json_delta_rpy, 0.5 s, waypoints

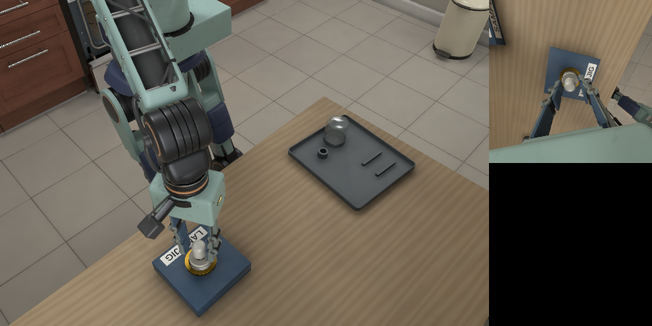R 519 -324 89, 0 0 -100, -88 -47 0, 39. Base. Camera 842 -527 729, -47 46 -75, 71 71 -1

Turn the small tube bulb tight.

{"arm": {"position": {"x": 0.7, "y": 0.7, "z": 0.0}, "grip": 0.14}, "base": {"forward": -0.1, "left": 0.1, "turn_left": 0.0}}
